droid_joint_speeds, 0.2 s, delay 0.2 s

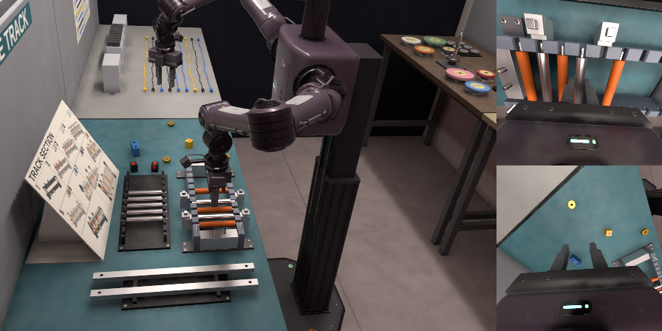R joints 141 49 -141 104 -74 27 75, 474 -313 218, 0 0 -100, -86 50 0, 40. L joints 104 52 -121 130 -69 -6 -16, 346 196 59, 1 0 -100, 0 -100 0, 17. Torso joints 787. Base. Camera 499 1299 898, -18 -82 -53, -98 17 8

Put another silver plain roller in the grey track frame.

[0.00, -0.01, 0.00, 0.00, 0.00, 0.00, 0.00, 0.64, -0.01, 0.00, 0.00, -0.01, 0.01, 0.00, -0.02, 0.71, 0.000, 0.000, 0.000, 0.00]
